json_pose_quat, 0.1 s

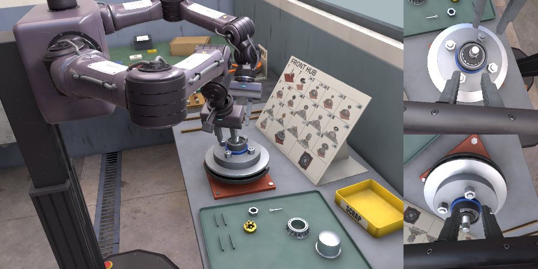R 422 -150 173, 18 29 -94, -85 53 0, 32. L 485 -69 175, -27 -45 -85, -91 41 8, 32. Base. Camera 199 -1010 705, 15 85 -50, 98 -21 -7
{"right": {"position": [0.422, -0.150, 0.173], "rotation": [0.154, -0.478, 0.861, 0.084], "gripper": 0.032}, "left": {"position": [0.485, -0.069, 0.175], "rotation": [0.247, 0.532, -0.802, 0.115], "gripper": 0.032}, "base": [0.000, 0.000, 0.000]}

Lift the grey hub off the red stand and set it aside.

{"left": {"position": [0.490, -0.074, 0.175], "rotation": [0.200, 0.507, -0.832, 0.102]}}
